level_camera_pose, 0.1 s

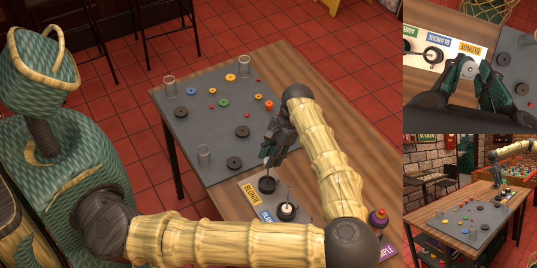R 131 1112 844, -29 95 -14, -42 0 91, 30. Base. Camera 2124, -6 76 65, 100 7 0
R533778461471595486458500591030 B500500500

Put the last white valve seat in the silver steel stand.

R533789461471595487458500591020
